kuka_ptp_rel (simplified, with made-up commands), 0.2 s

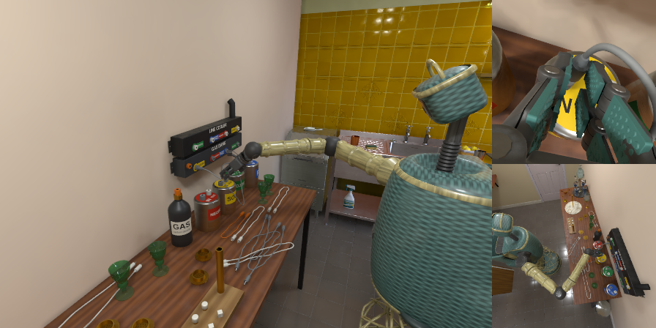R joints 92 46 92 97 -126 -66 -124, 949 -226 244, 71 -1 -70, 2 -100 4, 16. Torso joints 679. Base. Camera 256 916 804, 42 -84 -35, -89 -45 1

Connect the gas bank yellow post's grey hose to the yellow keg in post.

PTP_REL {A1 -1.59, A2 -0.55, A3 1.02, A4 -0.89, A5 -1.00, A6 0.25, A7 -0.32}
GRIP(0.0)
SET_torso({t1 3.9})
SET_base({forward -0.1, left 0.0, turn_left -0.05})
